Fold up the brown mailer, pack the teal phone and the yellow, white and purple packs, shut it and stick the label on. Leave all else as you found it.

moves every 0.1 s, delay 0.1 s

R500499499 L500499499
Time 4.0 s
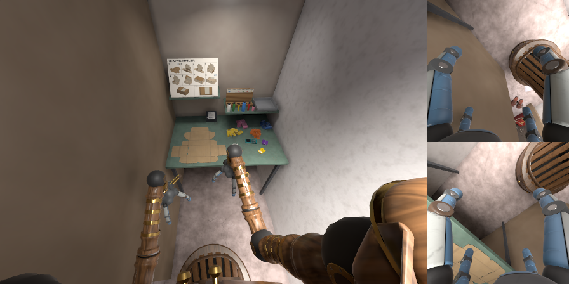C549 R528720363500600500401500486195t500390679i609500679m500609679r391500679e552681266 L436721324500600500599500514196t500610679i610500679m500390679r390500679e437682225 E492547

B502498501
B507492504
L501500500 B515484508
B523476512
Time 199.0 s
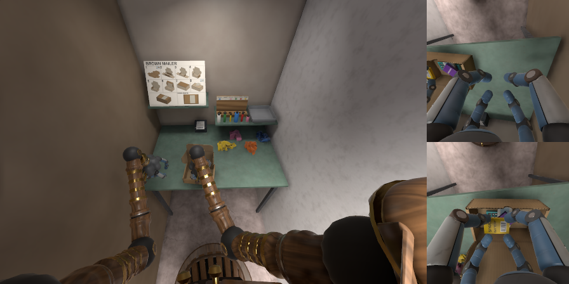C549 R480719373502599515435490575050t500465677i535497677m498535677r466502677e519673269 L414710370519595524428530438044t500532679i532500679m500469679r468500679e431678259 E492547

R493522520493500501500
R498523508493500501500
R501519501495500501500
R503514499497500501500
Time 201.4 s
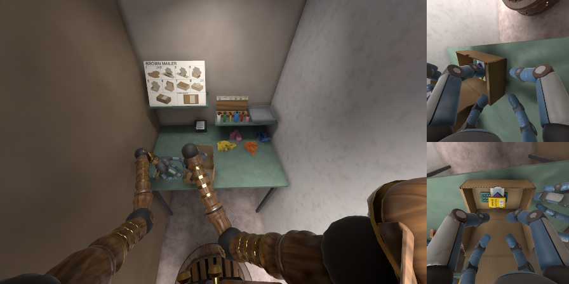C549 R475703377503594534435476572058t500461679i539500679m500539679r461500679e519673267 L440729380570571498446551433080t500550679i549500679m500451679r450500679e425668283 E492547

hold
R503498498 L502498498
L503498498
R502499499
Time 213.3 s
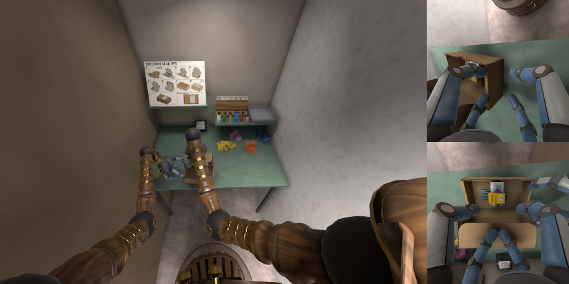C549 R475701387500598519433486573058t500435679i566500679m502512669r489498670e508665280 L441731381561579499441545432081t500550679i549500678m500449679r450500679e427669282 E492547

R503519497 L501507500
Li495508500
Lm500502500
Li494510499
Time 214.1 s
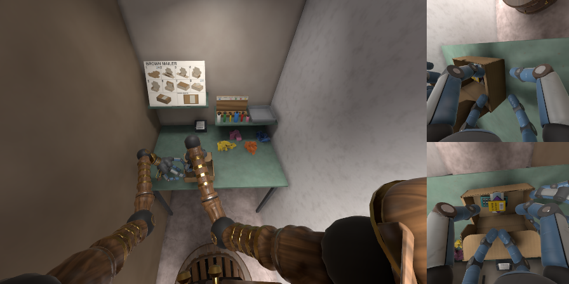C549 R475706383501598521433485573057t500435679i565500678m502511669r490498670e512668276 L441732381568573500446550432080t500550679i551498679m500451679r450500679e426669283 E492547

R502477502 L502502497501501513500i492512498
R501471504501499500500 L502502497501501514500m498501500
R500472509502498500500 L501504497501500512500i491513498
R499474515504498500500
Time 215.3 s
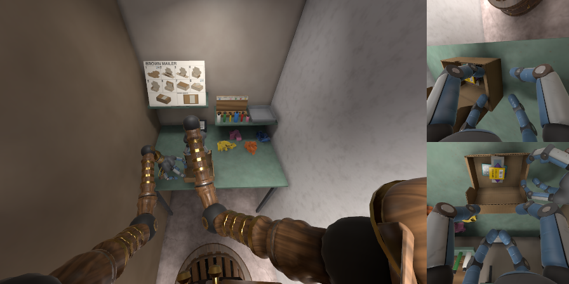C549 R474678399499594534427476564061t500435679i565500678m500516672r488499672e503660286 L441731380553585500438539431079t500550679i551498679m500451679r450500679e429671279 E492547

Li488516497
Li488517497
Lm499499500
L500506497
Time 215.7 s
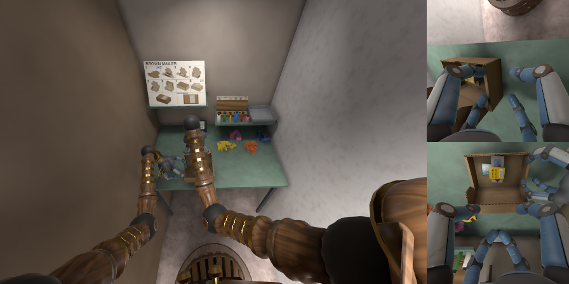C549 R474678399499594534427476564061t500435679i565500678m500516672r488499672e503660286 L441731380553585500439539431079t500550679i551499679m500451679r450500679e429671279 E492547

L500499497501500502500i488517497
L500493497501499501500i488517497
L500495496502495498500i493512498
L500499496502491495500i498503500
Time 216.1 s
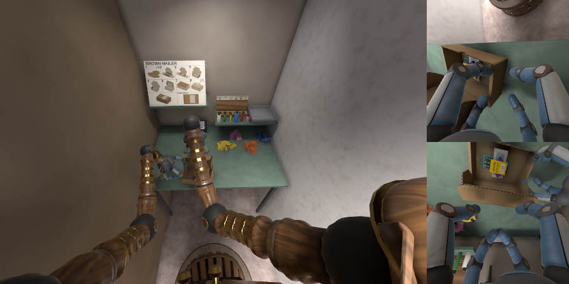C549 R474678398499594534427476564061t500435679i565500678m500516672r488499672e503660285 L441728379554584501440539430079t500550679i541513676m499451679r450500679e429671278 E492547

L500504496502493496500i502500501m501499500
L501507497501496498500i504498502m501500500
L502509498i506497502
L502510499i506497502
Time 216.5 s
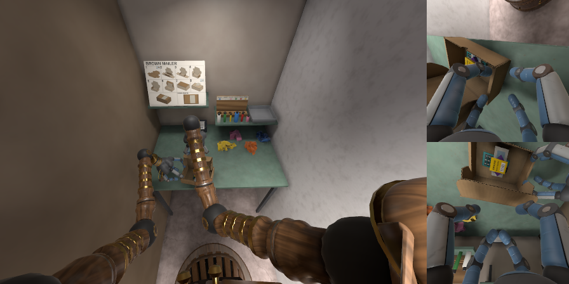C549 R474678398499594535427476564061t500435679i565500678m500516672r488499672e503660286 L440730379558581507450543425080t500550679i543511677m500450679r450500679e430673274 E492547

L502507499500500505500i505496501
L503506498499500509500i504496501
L504505498498500508500i503495501m495501502
Li501494500m494502502
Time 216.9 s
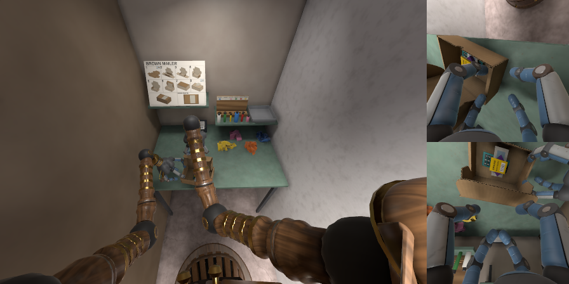C549 R474678399499594534427476564061t500435679i565500678m500516672r488499672e503660286 L440731380553584509447542426082t500550679i549506679m504449678r450500679e430674273 E492547

L504507498i500495500m493502502
Lm493502502
Lm492502502
L507508498498501497500m491502502
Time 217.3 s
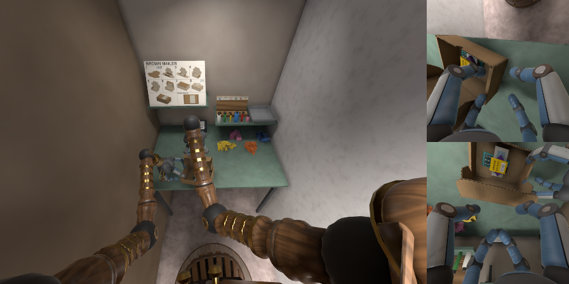C549 R474678399499594534427476564061t500435679i565500678m500516672r488499672e503660286 L440730380553584510447542426081t500550679i550501679m504449678r450500679e430674272 E492547

L511510498498501492500m490502502
L512511498497501491500m491501502
L513511497497501490500m493499503
L515511497497501490500m494497503
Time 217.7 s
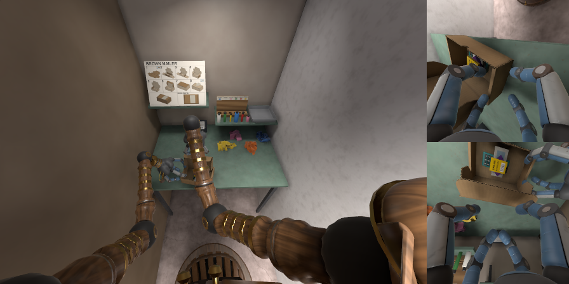C549 R474678399499594535427476564061t500435679i565500678m500516672r488499672e503660286 L443732380564576510453549426078t500550679i550500679m497452679r450500679e430673273 E492547

L512505499498500491500
L506492499499500495500m499500500
L500482499499502499500
L490481503500507502500
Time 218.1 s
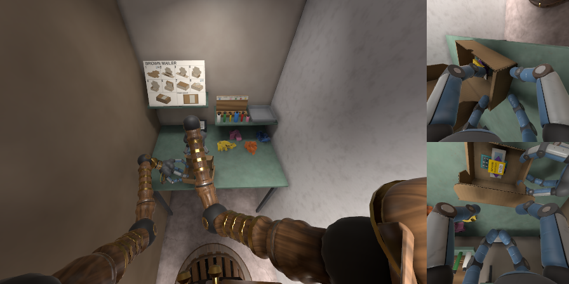C549 R474678398499594534427476564061t500435679i565500678m500516672r488499672e503660285 L447731379572569508458553426080t500550679i550500679m494451680r450500679e429673274 E492547

L480487507500513503500
L475492509500517504500m503499499
L476493509501517505500m505499499
L485495504501510504500
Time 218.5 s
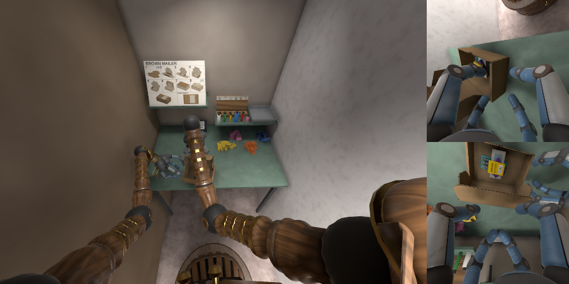C549 R474678398499594534427476564061t500435679i565500678m500516672r488499672e503660285 L438726382570572494442551436080t500550679i550500679m496451680r450500679e424666285 E492547

L496497500500503502500
hold
hold
hold
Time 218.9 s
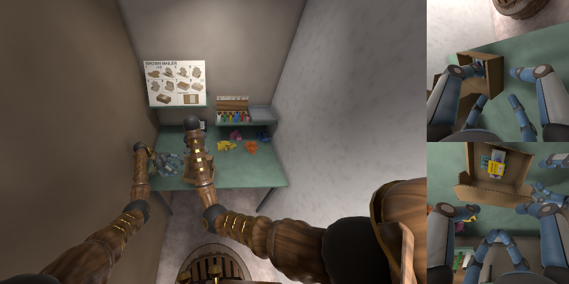C549 R474678398499594535427476564061t500435679i565500678m500516672r488499672e503660285 L435725382567573491437550440080t500550679i550500679m499450679r450500679e421663290 E492547

hold
hold
L501500499
hold
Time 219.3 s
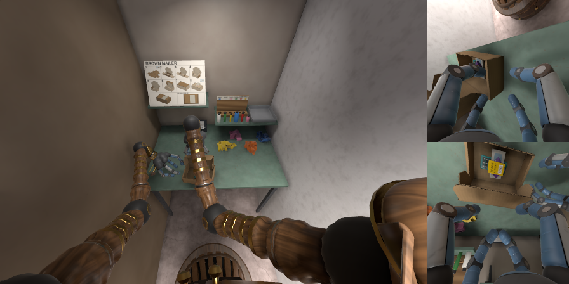C549 R474679398499594534427476564061t500435679i565500678m500516672r488499672e503660285 L435726382567573491437550440081t500550679i550500679m499450679r450500679e421663290 E492547

hold
hold
L505508496499498495500
L510517493499496491500
L514515493499497493500
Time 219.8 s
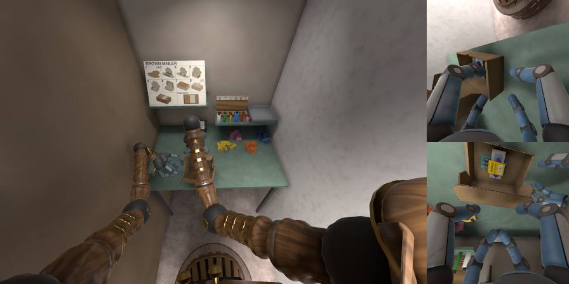C549 R474678398499594534427476564061t500435679i565500678m500516672r488499672e503660285 L436727382570571491440551439081t500550679i550500679m499450679r450500679e421663290 E492547

L516508496500499497500
L511507497
L504509498500499503500
L501504499501499509500m500501500
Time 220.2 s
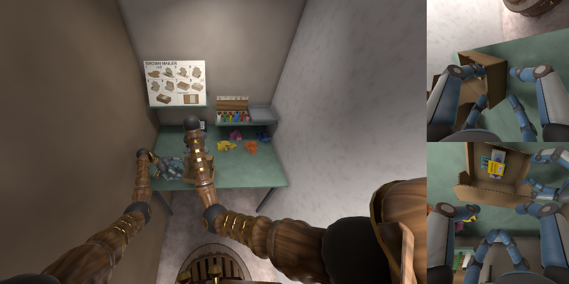C549 R474678398499594534427476564061t500435679i565500678m500516672r488499672e503660285 L441733380575566492445555437081t500550679i550499679m500450679r450500679e423664289 E492547

L502501499502500516500
L503500498503500519500m497504499
L503500498503500518500i495505500m496505499
L503502499502500512500m495505499
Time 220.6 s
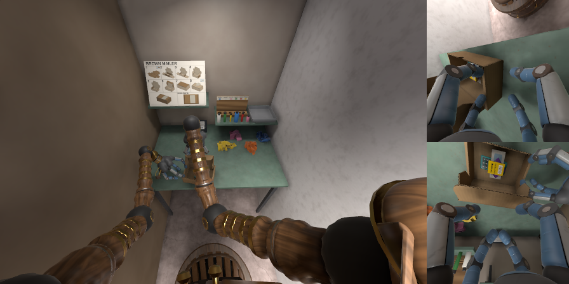C549 R474679398499594534427476564061t500435679i565500678m500516672r488499672e503660286 L440732381562578494436546438083t500550679i553497679m503447680r450500679e426667285 E492547

L502505499501500506500i495506500m495506499
Li495506500m495506499
Li494507500
L502506498m494507498
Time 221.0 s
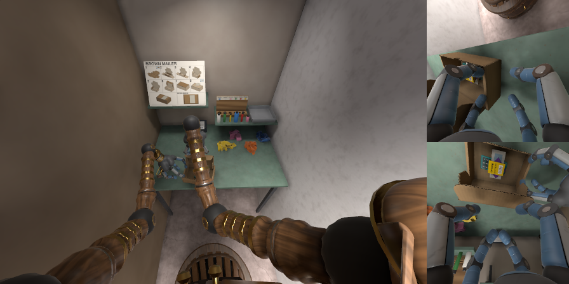C549 R474679399499594534427476564061t500435679i565500678m500516672r488499672e503660286 L440731381555584495432541439083t500550679i552497678m502448679r450500679e427668283 E492547

Li493507500
Li493507500m494507498
Li493507501
Li493508501m494507499
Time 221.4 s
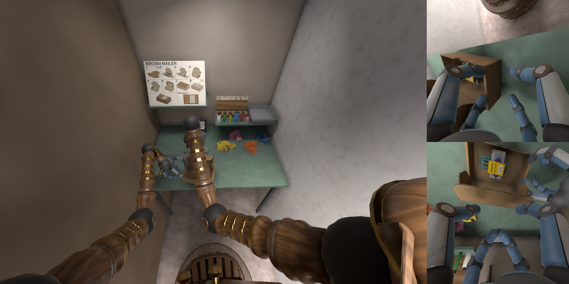C549 R474678399499594534427476564061t500435679i565500678m500516672r488499672e503660286 L440731381555583495432541439081t500550679i551499678m501449679r450500679e427668283 E492547

R503500499500504500500
R507503499500511500500
R509508499500514500500 Lm494507498
R508515498499510500500 Lm494508498
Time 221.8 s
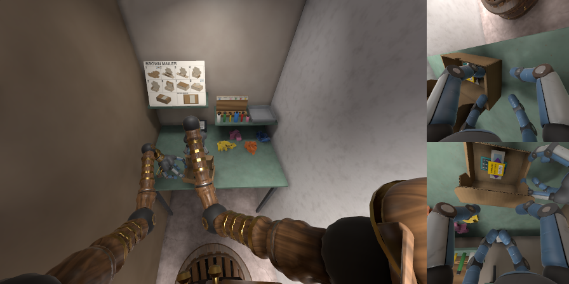C549 R475679399501594534432476569061t500435679i565500678m500516672r488499672e503660285 L440731381555583494432541439081t500550679i550499679m500449679r450500679e427668284 E492547

R505519497498506500500 Li493508500
R502518494497502500500
R500516492495500501500 Li493509500
R500517491493500501500
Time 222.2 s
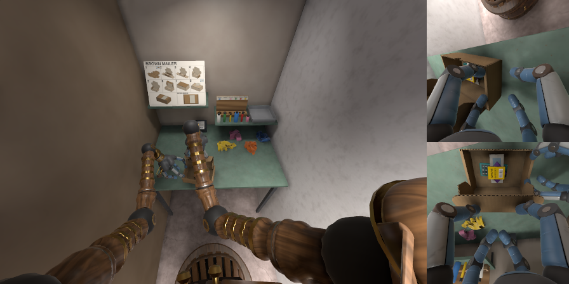C549 R477687397505595531440478577061t500435679i565500678m500516672r488499672e504661284 L440731381555583494432541439081t500550679i550499679m500450679r450500679e427668284 E492547

R500518493493500501500e497497502
R500519495494500501500i500500501e497497503
R501516497495500501500i499500501 Li494509499m495508497
R502509499497500500500i499500502
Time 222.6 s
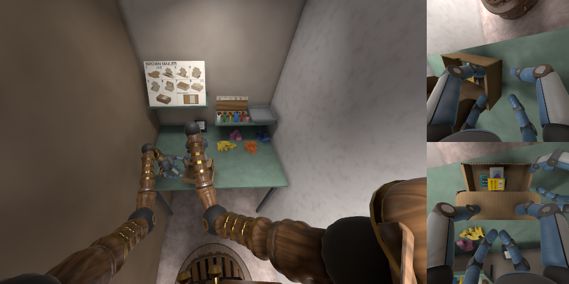C549 R476694394503598521440485579061t500435679i564500678m500516672r488499672e503661285 L440731381555583494432541439081t500550679i550499679m500450679r450500679e426668284 E492547

hold
hold
R500506494499500499500 Li494509500m495509498
R499510489498500499500i499500500
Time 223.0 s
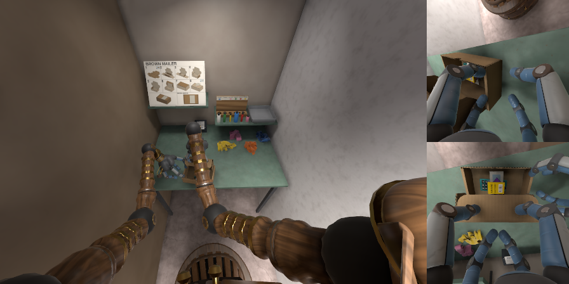C549 R476696393502598518440487579061t500435679i564500679m500516672r488499672e503660286 L440731381555583494432541439081t500550679i550500678m500450679r450500679e426668284 E492547

R499511487498501500500
R500511486
R499512485501500499500
R499514485503500499500 L500507498501499502500
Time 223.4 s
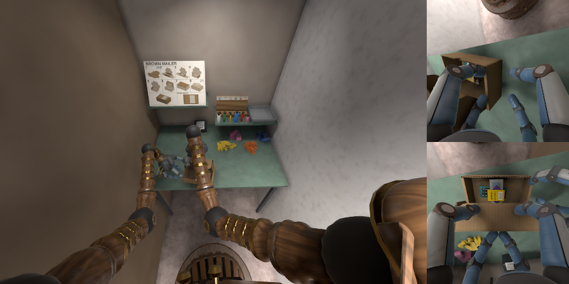C549 R476700388502599515441489580061t500435679i563500679m500516672r487500672e505662282 L440731381555583494432541439080t500550679i550500678m500450679r450500679e427668284 E492547

R499515486504500499500 L500508498501499498500
R499514487504500498500 L500510498500499494500
R500509492503500499500 L500510499499499492500
L500510499500499492500i494509500
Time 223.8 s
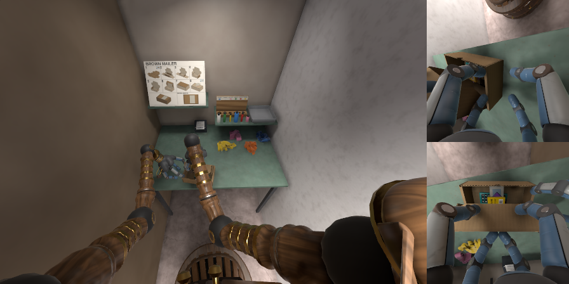C549 R475706382503598520440486579061t500435679i564499679m500516672r487501672e510668276 L441731381560579494435545438080t500550679i550500678m500451679r450500679e425667285 E492547

R501502500 L500509498501499496500
L500507498i493508500
Lm494507497
Ri499501500
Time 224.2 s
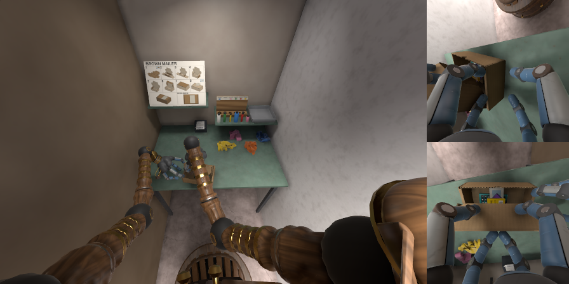C549 R475707381503598520440485579061t500435679i564499679m500516672r487501672e511668275 L441732381568573493440550438080t500550679i551500679m500451679r450500679e424665288 E492547

R501502499501500499500 L500507498501500502500
R500507495506500498500i499500500 L500508498500500497500
R499513491512500498500 L500510498500499491500
R499515490516501498500 L500510498500499489500
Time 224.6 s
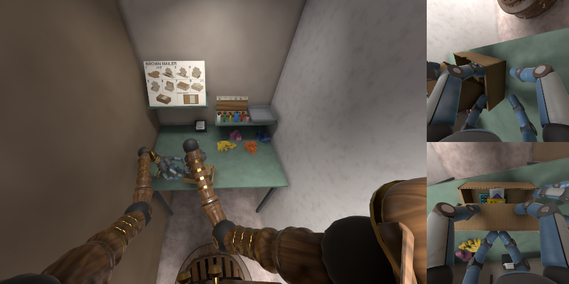C549 R474709380504596526440482578061t500435679i565498679m500516672r487500672e513670272 L441733381572569491442552437080t500550679i551500679m500450678r450500679e423664289 E492547

R500515489516501498500 L500510498499499490500i492509499
R500515490516500497500 L500508499500499495500
R499515490516500497500 L501506499501499500500
R499515489514500498500 L501505498501499502500i491509498m494508498
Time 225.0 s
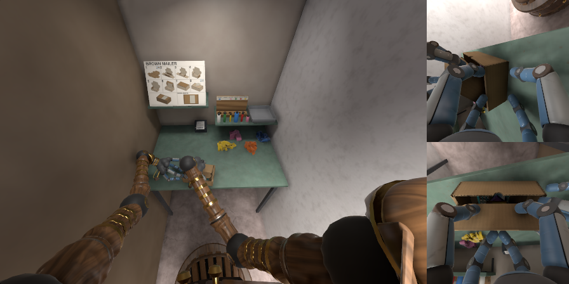C549 R474715376508588547439467572062t500435679i566497679m500516672r487501672e527677262 L441734381581557490451559436080t500550679i551499680m500450678r450500679e419659296 E492547

R500514490510499499500 L500503498m494507499
R500509494503499500500i498501500 L500493498i491509498
R500504498496500501500t500502499r502497499 L500482499i491509498
R500504498489500502500i500499500 L495475500502500505500
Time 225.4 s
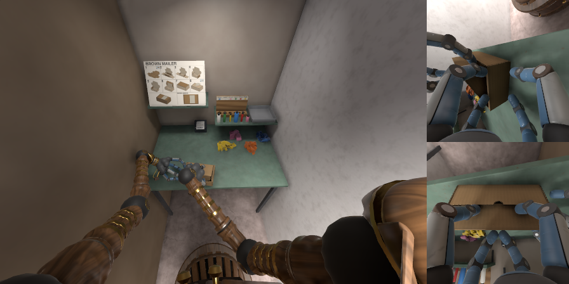C549 R473719373509583556438461568061t500436679i565498679m500517672r486503673e536680257 L441732381581558491450558436076t500550679i546505679m496455678r450500679e419660294 E492547

R502506496484500502500r501497500 L490470502503500508500i500499499m500500499
R503509495481500502500t500499501i502496501r500497501e471490512 L488468505504499512500i505494501m500496500
R504512496480500502500i502496501 L486466509505497515500i507493501m501493500
R504515496480500501500 L485464512506497516500i505494501m499492499
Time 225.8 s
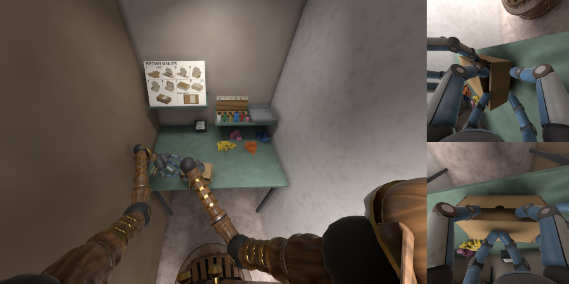C549 R472719372504593535440474576061t500436679i561503678m499517671r488502671e527677261 L438722381570570492441552438072t500550679i546504678m499459679r450500679e422664289 E492547

R502511498481500501500 L487468510505497515500m501493500
R500506497482500502500 L494483504502498509500m503496501
R500507497483500503500 L499494500i501500500
R501508498489500502500
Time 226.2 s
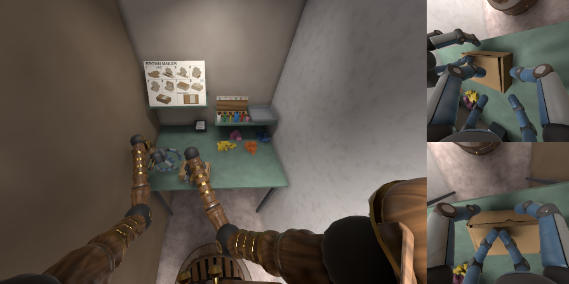C549 R473724369501600507441495580061t500435679i564499679m500516672r487501672e516672269 L433712385557582498435544438080t500550679i549500679m499451679r450500679e424666286 E492547

R501507498495500501500
R502504498
hold
hold
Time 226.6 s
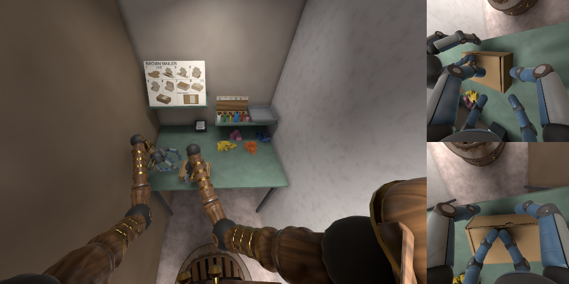C549 R473726369500600500441500580061t500435679i564499679m500516671r488500671e513669273 L433712385557582498435544438080t500550679i550500679m500450679r450500679e424666286 E492547

hold
R501506499t500506499i494501499m500508507r491500507 Lt500494500i495500500m500506500r506500500
Rt500512499i488501499m500503507 Lt500488500i489500500m500511500r511500500
R502495498t500512500i488501500m500501508 Lt500488500i488500500m500512500r512500500
R504484499500500500500t500511500i488501500m501501506r494500506 L503499502501500501500t500487500i488500500m500512500r512500500
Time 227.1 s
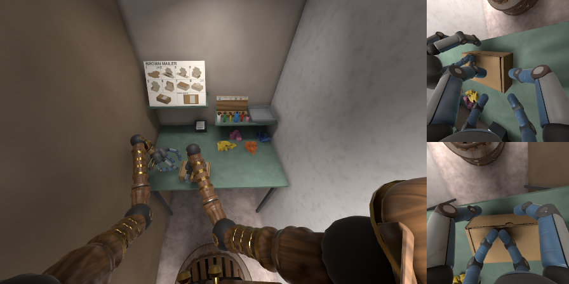C549 R473726369500600500441500581054t500442679i559499679m499515673r487500673e513669274 L433712385557582498435544438069t500544679i545500679m500455679r455500679e423665287 E492547

R511476505502499504500t500511500i488501500r499500503 L510498518507498503500t500487500i488500500m500513500r513500500
R520472511503499508500t500512500i488500500m500499500r503500501 L518497534512495506500t500487500i488500500m500513500r513500500
R531478515504498512500t500512500i488500500r504500500e512504502 L522497541514493508500t500489500i487500500m500513500r513500500
R538486519505498514500t500512500i488500500e516506502 L522497542516492508500i492500499m500506499r506500499
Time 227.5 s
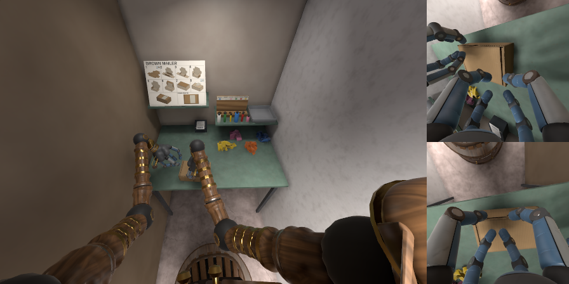C549 R477717371494600502440495580040t500457679i544500679m500516679r482500679e516670273 L437712393554584508435547440037t500527679i530500679m500470679r471500679e426665287 E492547

R540489520505498515500t500512500i487500500 L522497542516493507500i494500499m500506499r506500499
R539489520505498515500t500512500i487500500 L521497543516493507500t500497498i496500498m500505498r505500498
R538489521506498516500t500512500i487500500 L520497543516492508500t500493497i492500496m500510496r510500496
R536491519505498515500t500512500i487500499 L521499542516492508500t500499500i499500500m500501500r501500500
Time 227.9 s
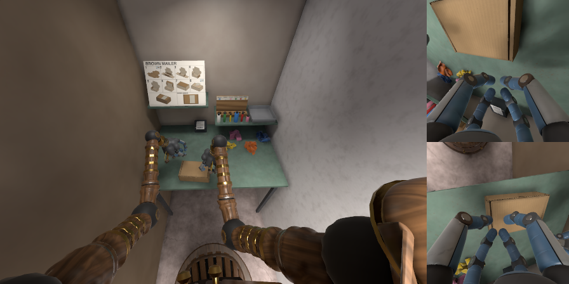C549 R492711380472596509441475577024t500473679i529500679m500516679r484500679e523673274 L445711413543585531436553445021t500520679i521500678m500479678r479500678e430665288 E492547

R523494511503499509500t500506497i490500495m500490495r509500495 L522498542516492508500t500497499i496500498m500504498r504500498
Rt500502500i497500499m500499500r499500500 L521498542517492508500t500504501i502500502m500497502r496500502
Rt500502499i497500499m500498499r502500499 L521498542517492507500t500503501i502500502m500497502e518495509
Rt500511495i485500493m500487492r514501492 L521497542516493507500
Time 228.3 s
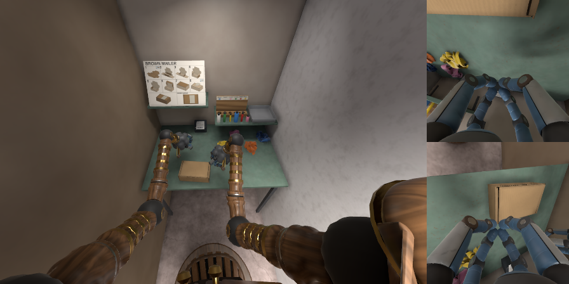C549 R502708386458590513444463574009t500483677i516500677m500512677r488499677e527674276 L453710433528579554435557450014t500517677i517500677m500483677r484500677e435664291 E492547

Rt500501500i501500501m500503501r498500501 L521498542516493508500
Rt500500501i499500500m499499499r501500499 L519498539516492508500
Rt500499501i501500501m499500500r500501500 L513498523510495505500
Rt500498501i502500501m499502501r498500501
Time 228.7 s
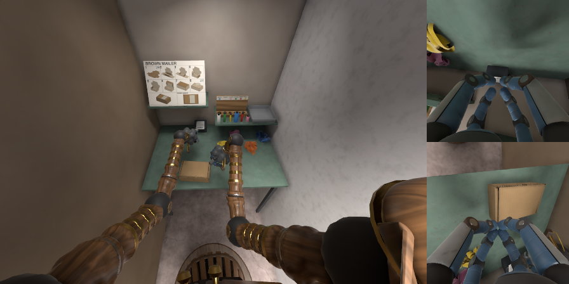C549 R502708386459590513444464574007t500485678i514500677m501512677r488500677e527674276 L461710453514567573433560456020t500519679i520500679m500480679r480500678e443659297 E492547

Rt500499501i502500502m500504502r496500502
Rt500499501 L500499498
R500499499m500502501 L500499499501500500500
hold
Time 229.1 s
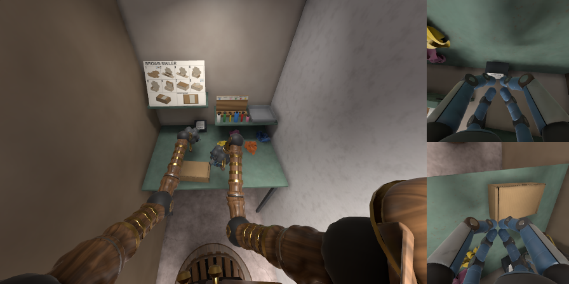C549 R502708386459590513444464574011t500484679i516500679m500515678r485500678e527674276 L463709455512565575433561457020t500519679i520500679m500480679r480500678e444659298 E492547

hold
R500500498 L500499498 B501499500
R499499496 L500499497 B502498501
R499499495 L500499496 B503498501
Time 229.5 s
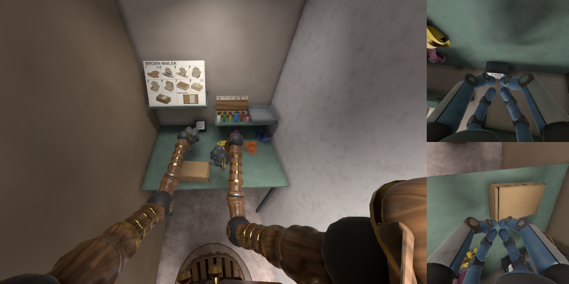C549 R502708386459590513444464574012t500484679i516500679m500516679r484500679e527674276 L463709455512565575433561458020t500519679i520500679m500480679r480500678e444659297 E492547

R499500495 L500499495 B503497501
R499500494 L499499494 B504496502
R498499493 L499499494500501500500 B506495502
R498499492500501500500 L500499493 B507494502
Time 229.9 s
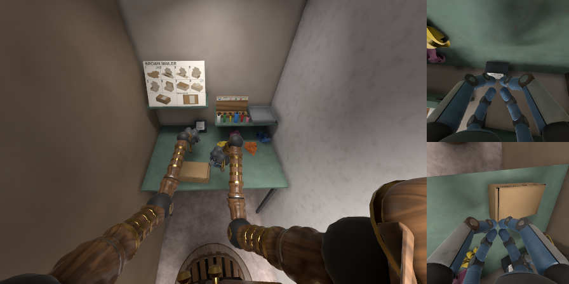C549 R501708384459590513444464574012t500484679i516500679m500516679r484500679e528675274 L462709453512565575433561458020t500519679i520500679m500480679r480500678e444660296 E492547

R498500492 L499499493 B507493503
R498500490e500501494 L499499491 B507493503
R498499489 L499498490500501500500 B508492503
R497499488500501500500 L498499489 B509491503
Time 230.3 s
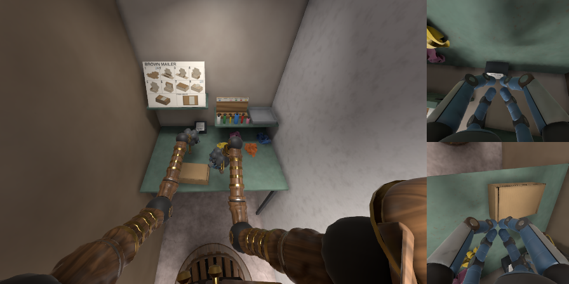C549 R500708381459590514444464575012t500484679i516500679m500516679r484500679e530676271 L462709450512565575433561458020t500519679i520500679m500480679r480500678e443662292 E492547

R497500488 L498500490 B509491504
R496500488 L499500490500501500500 B510491504
R496500488 L498499489 B511490504
R496499487500501500500 L497500487500501500500 B511489504
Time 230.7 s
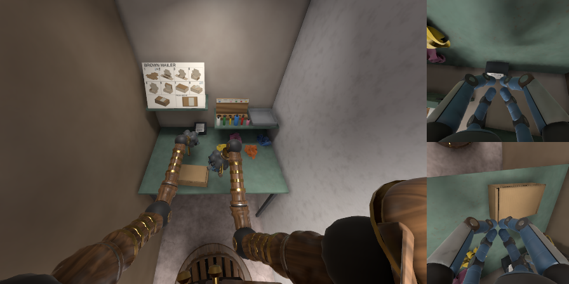C549 R498708376459590514445464575012t500484679i516500679m500516679r484500679e534678267 L461709446513565575432561459020t500519679i520500679m500480679r480500678e442665289 E492547

R496499486 L498499488 B511489504
R496499486500501501500 L498498487501501500500 B512489504
R496499486 L498499487 B512489505
R495500485 L498500488500501500500 B512489505
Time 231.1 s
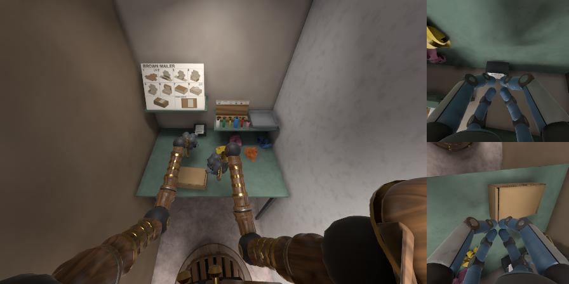C549 R496708371460590515446463576012t500484679i516500679m500516679r484500679e540680263 L460709441514565575432561460020t500519679i520500679m500480679r480500678e441668284 E492547

R495500486500501500500 L498500487 B512489505
R496500486 L497499487500501500500 B512489504
R495499485 L497499487 B512489504
R495499485500501500500 L498498487500501500500 B512489505
